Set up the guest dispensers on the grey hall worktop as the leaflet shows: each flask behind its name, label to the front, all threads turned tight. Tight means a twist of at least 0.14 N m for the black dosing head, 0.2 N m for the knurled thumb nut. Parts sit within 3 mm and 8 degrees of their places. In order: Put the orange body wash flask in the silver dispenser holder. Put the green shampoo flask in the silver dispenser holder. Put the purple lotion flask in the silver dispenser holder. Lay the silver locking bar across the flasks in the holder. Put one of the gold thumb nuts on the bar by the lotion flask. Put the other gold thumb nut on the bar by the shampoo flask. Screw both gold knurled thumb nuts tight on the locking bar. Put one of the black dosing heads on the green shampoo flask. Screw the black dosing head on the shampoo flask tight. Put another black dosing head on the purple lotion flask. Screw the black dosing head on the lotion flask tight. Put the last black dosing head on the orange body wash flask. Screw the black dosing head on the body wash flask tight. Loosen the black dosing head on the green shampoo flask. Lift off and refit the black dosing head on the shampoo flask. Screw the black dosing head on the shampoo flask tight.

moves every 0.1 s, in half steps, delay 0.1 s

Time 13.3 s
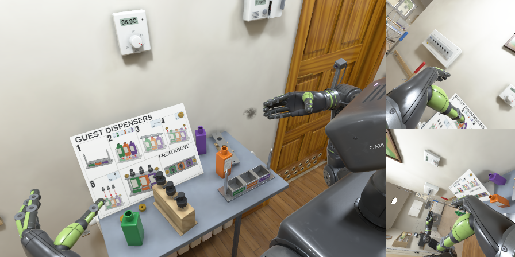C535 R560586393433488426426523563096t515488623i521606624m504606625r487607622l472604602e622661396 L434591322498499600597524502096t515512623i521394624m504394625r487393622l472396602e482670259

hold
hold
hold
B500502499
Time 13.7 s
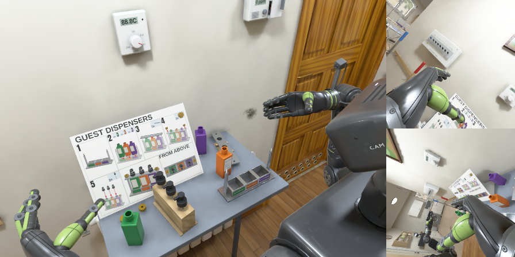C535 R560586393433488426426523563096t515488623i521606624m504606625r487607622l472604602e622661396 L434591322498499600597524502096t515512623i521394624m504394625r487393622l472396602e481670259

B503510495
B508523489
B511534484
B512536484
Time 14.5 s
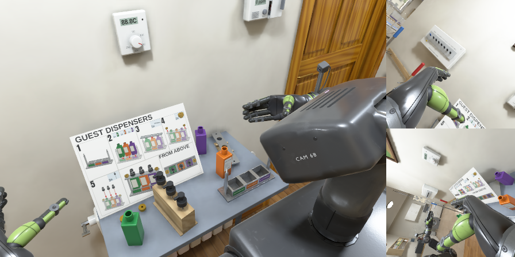C535 R545586390430488430429523567096t515488623i521606624m504606625r487607622l472604602e610661389 L417592325503499600597524497096t515512623i521394624m504394625r487393622l472396602e462670260

hold
hold
hold
hold
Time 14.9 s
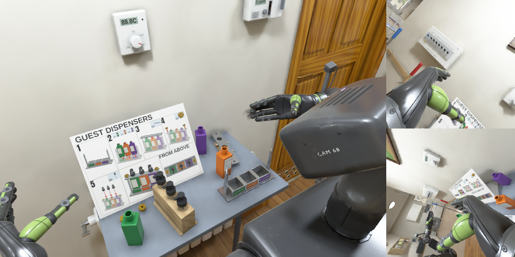C535 R548586390430488430429523567096t515488623i521606624m504606625r487607622l472604602e610661390 L419591325503499600597524497096t515512623i521394624m504394625r487393622l472396602e462670260

hold
hold
hold
hold
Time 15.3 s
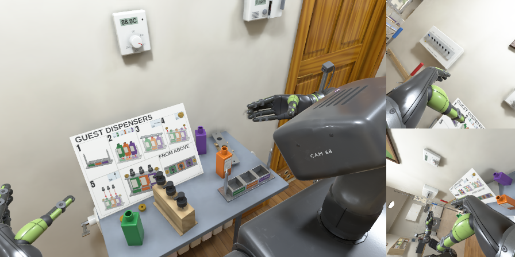C535 R547586390430488430429523567096t515488623i521606624m504606625r487607622l472604602e610661390 L419591325503499600597524497096t515512623i521394624m504394625r487393622l472396602e462670260

Lr500501500
Li501500500m501500500r500518501l500505503
Li502500500r501547490l503533506
Li502500500m502500500r502562461l507560489
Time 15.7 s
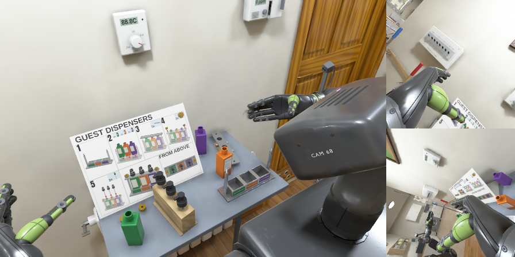C535 R547586390430488430429523567096t515488623i521606624m504606625r487607622l472604602e610661390 L419591325503499600597524497096t515512623i522395624m505394625r488417621l473407608e462670260

Lr502542450l507556459
Lr501516459l502527455
Ll501504474
hold
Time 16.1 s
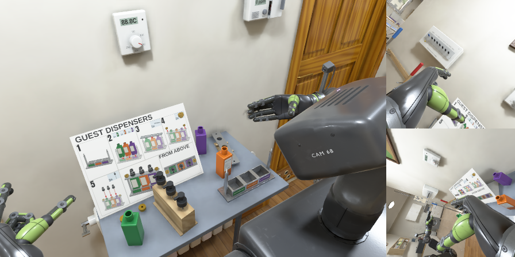C535 R547586390430488430429523567096t515488623i521606624m504606625r487607622l472604602e610661390 L419591325503499600597524497096t515512623i523394624m506394625r489460568l478461564e462670260

Lr501500498l501500498
Rr500499500
Ri501500500m501500500r500482501l500495503 Lr500500499l500500498
Ri502500500r501452490l503467506 Ll500500498
Ri502500500m502500500r502439461l507440489
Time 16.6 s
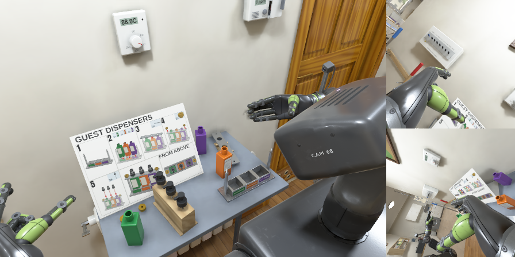C535 R547586390430488430429523567096t515488623i522605624m505606625r488582621l473593608e610661390 L419591325503499600597524497096t515512623i523394624m506394625r490460566l479461561e462670260

Rr502458450l507444459 Ll500500498
Rl502473455
Rr501498482l501496474
Rl500501491
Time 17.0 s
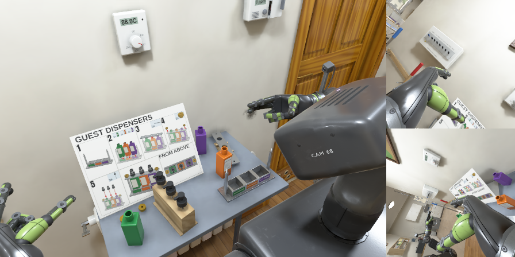C535 R547586390430488430429523567096t515488623i523606624m506606625r490540571l478539564e610661390 L419591325503499600597524497096t515512623i523394624m506394625r490460566l478461559e462670260

R500496498t500504501i500494501m500495500r500500495l501500496 L502498502t500496501i500506501m500505500
R497478486495492506500t500512501i500485501m500488500 L510496519500508500500t500488501i500515501m500512500
R493454471489484513500t500512501i501486501m500488500 L520494544498516500500t500488501i501514501m500512500
R490424457480472520500t500513500i501489500m500488500 L533488571494524503500t500487500i501511500m500512500
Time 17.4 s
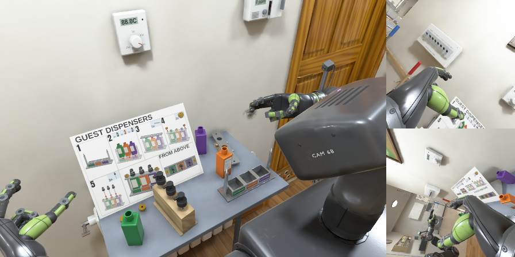C535 R547581387435482427425522562081t515498624i523592626m506596625r490540566l479539560e607659392 L421591330509500600597524491080t515502624i523408626m506404625r490460566l478461559e460669261

R491400445470462525500t500512500i500489500m500488500 L550482591491530505500t500488500i500511500m500512500
R493386445456456524500t500513500i500489500m500488500e419468529 L561480596489532507500t500487500i500511500m500512500
R498382452444454521500t500512500i500490500m500488500e414468520 L570478593487534511500t500488500i500510500m500512500
R499384472430454516500t500510499i500497499m500496499r500500499l500500499 L576476585484532517500t500490499i500503499m500504499r500500499
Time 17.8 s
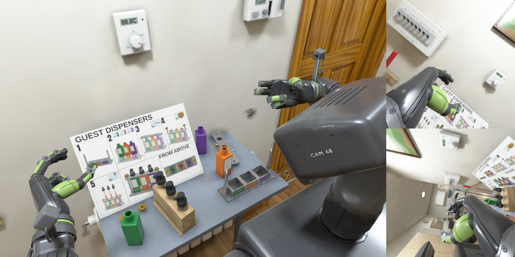C535 R546556375465448422406521528051t515513624i524579626m506581625r490540566l479539560e590652398 L434587351532509594590528466051t515487624i524421626m506419625r490460566l478461559e447659264

R497388494421454509500t500501500i500498500m500497500r501500500e449474509 L585474580482530520500t500499500i500502500m500503500r500499500
R490406525419464504500t500505499i500495499m500496499r500500499e473482508 L588476572480528522500t500495499i500505499m500504499
R483426551422476501500t501520496i499487498m500488497r500501498l500501498e487488507 L585480562479524526500t501480496i499513498m500512497r500500498l501499498
R486444565429488503500t500506500i500497500m500497500r499500500l500501500e495492506 L581486554479520528500t500494500i500503500m500502500r500501500l501500500
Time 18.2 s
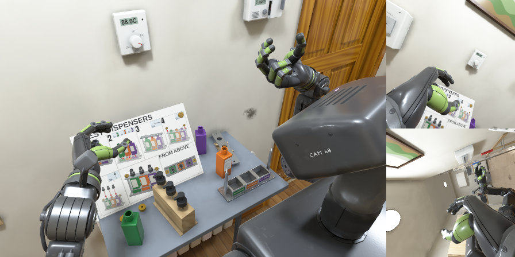C535 R543534381486410458403521489034t515524623i524571624m506573624r490540565l479539559e583647400 L452584367548529583575535444034t515476623i524429624m506427624r490459565l478461559e431639269

R495460572441502509500t500494501i500505501m500503501r500500501l500500501e498498502 L574492545477516530500t500506501i500495501m500497501r500500501e460422561
R501470576451512511500e498500500 L571496539477512534500t499512502r500500501e478454602
R501480580449512511500m500503501r500500501e492500497 L571498539474510540500m500498501e488458625
R496494588439504506500e484504495 L569506537467506551500e494432626
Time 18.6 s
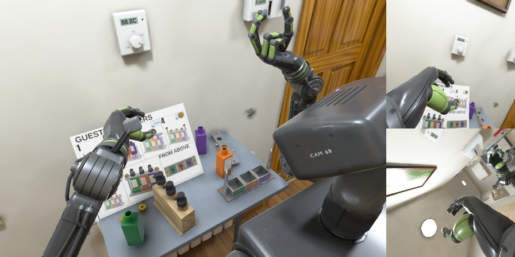C535 R542527399493400497401508487043t515519624i524576625m506576625r490540566l478539560e582646400 L467584376545555570559540430042t515482624i524424625m506424625r490460566l479461559e426625288

R489512593432496502500e477504492 L559512532462498561500
R474538588422482493500e489504493 L532514519462488567500
R461562579415470484500e512502501 L505512509464480567500e514396564
R456580566411468482500e518502504 L486506497471478554500e510404525
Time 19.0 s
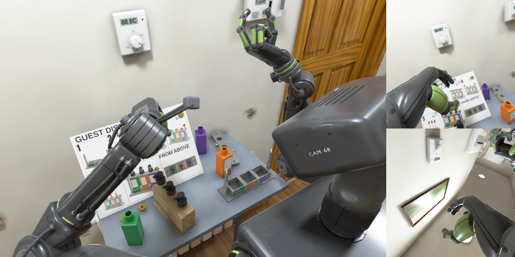C535 R536535420485415550404501472044t515518624i524576625m506577625r490540566l478539560e580646400 L473589381506586550545543422043t515482624i524424625m506424625r490460566l479461559e427604309

R456594558412472480500e516502503 L479502492481480536500e504426498
R462602545415476480500e510504501 L485500493490488519500e503460494
R469608535415482480500e498506496
R480614524416486478500e508502501
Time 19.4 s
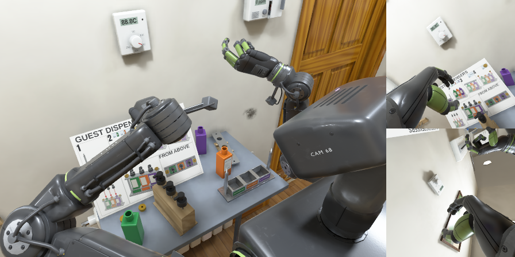C535 R526559433463464586410491458044t515518624i524576625m506577625r490540566l478539560e582647400 L469590379486590541545543422043t515482624i524424625m506424625r490460566l479461559e428594309

R489618513418488478500e522500504
R500618500418492476500e518502504
R509616487418496476500
R517614473418498476500
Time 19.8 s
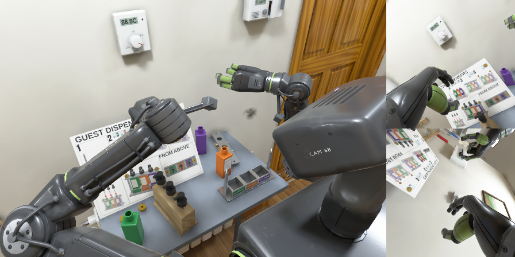C535 R525588434457527586410480461044t515518624i524576625m506577625r490540566l478539560e585648400 L469590379486590542545543422043t515482624i524424625m506424625r490460566l479461559e428594309

R522610460418498474500e520504502
R531602447418500474500e557496511
R540590441420502474500e581486516
R537566445434502478500e577482513
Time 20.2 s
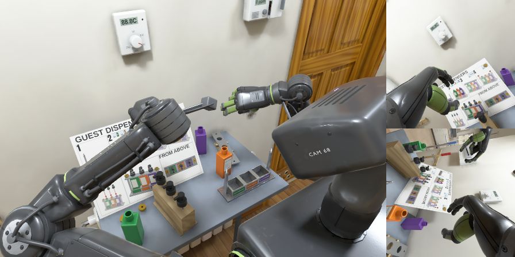C535 R531613422467578553406477475044t515518624i524576625m506577625r490540566l478539560e596648401 L469590379486590542545543422043t515482624i524424625m506424625r490460566l479461559e428594309

R528540456453502484500e557484509
R514518475475502492500e530490505
hold
hold
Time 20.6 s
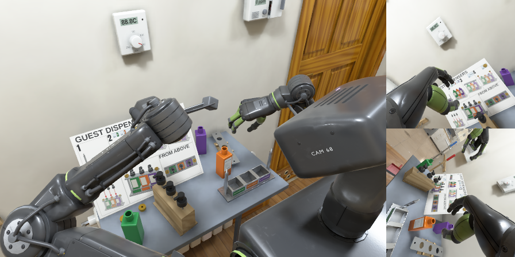C535 R536620415474590535404479481044t515518624i524576625m506577625r490540566l478539560e604646402 L469590379486590542545543422043t515482624i524424625m506424625r490460566l479461559e428594309

hold
hold
hold
R502496496 L502496496
L502496496
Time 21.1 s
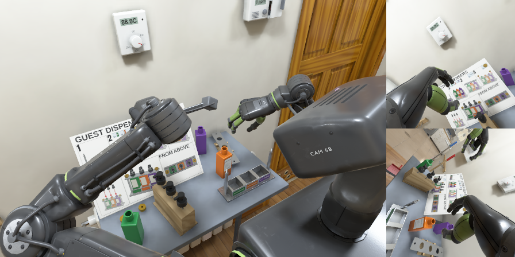C535 R535619415474590535404479481044t515518624i524576625m506577625r490540566l478539560e604646402 L469590379486590542545543422043t515482624i524424625m506424625r490460566l479461559e428594309

hold
hold
R483480486503488512500
R464460473508476525500
R452436453509466537500
